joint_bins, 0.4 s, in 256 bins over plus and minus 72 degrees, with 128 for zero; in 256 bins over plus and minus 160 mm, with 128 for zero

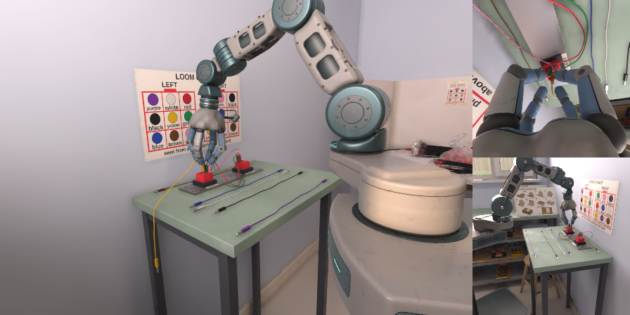R joints 75 -51 24 96 -6 52 -104, 519 -319 946, 16 0 -99, 10 100 1, 31, tips 0 -26 158, 24 0 157, 0 23 157, -24 0 157. Torso joints 578. Base. Camera 238 434 1120, 22 -95 -22, -98 -22 -4

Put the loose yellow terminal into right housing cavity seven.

125 127 116 130 126 133 149 45 128 128 128 128 128 128 128 128 128 128 128 128 128 128 128 128
